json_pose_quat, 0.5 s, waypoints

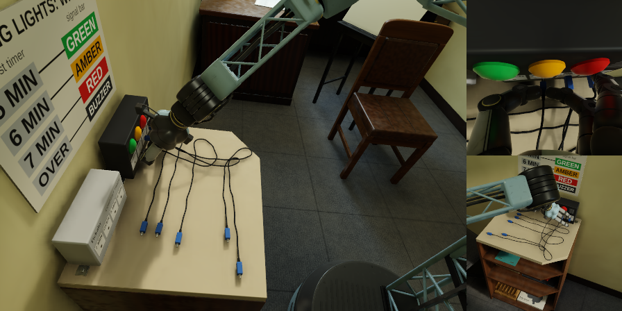R 934 -150 44, 57 -4 -82, 6 -99 8, 5, tips 0 -17 159, 30 96 176, 0 12 160, -30 103 174. Camera 625 364 628, 7 -70 -71, -97 -21 11
{"arm": {"position": [0.934, -0.150, 0.044], "rotation": [0.032, 0.953, 0.040, 0.300], "gripper": 0.005, "thumb": [0.000, -0.017, 0.159], "index": [0.030, 0.096, 0.176], "middle": [0.000, 0.012, 0.160], "ring": [-0.030, 0.103, 0.174]}}

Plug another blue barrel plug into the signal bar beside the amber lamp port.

{"arm": {"position": [0.944, -0.148, 0.044], "rotation": [0.028, 0.952, 0.052, 0.300], "gripper": 0.000, "thumb": [0.000, -0.004, 0.152], "index": [0.030, 0.094, 0.177], "middle": [0.000, -0.006, 0.149], "ring": [-0.030, 0.107, 0.170]}}
